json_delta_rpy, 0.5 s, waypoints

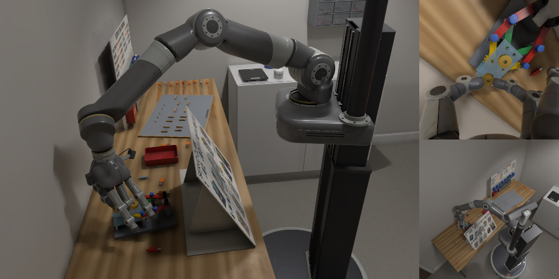R 627 401 937, -3 2 -100, -87 50 3, 17, tips 0 -23 158, 30 119 161, 0 17 160, -30 117 164. Base. Camera 222 1142 1611, 14 -86 -50, -99 -14 -4

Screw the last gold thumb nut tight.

{"arm": {"position": {"x": 0.9, "y": 0.3, "z": -0.1}, "rotation": {"roll": 0.0, "pitch": -0.1, "yaw": -35.7}, "grip": 0.01, "thumb": {"thumb_x": 0.0, "thumb_y": 4.7, "thumb_z": -2.3}, "index": {"index_x": 0.0, "index_y": -5.5, "index_z": 3.7}, "middle": {"middle_x": 0.0, "middle_y": -8.2, "middle_z": -3.5}, "ring": {"ring_x": 0.0, "ring_y": 1.9, "ring_z": -1.8}}, "base": {"forward": 0.1, "left": 0.0, "turn_left": 0.0}}
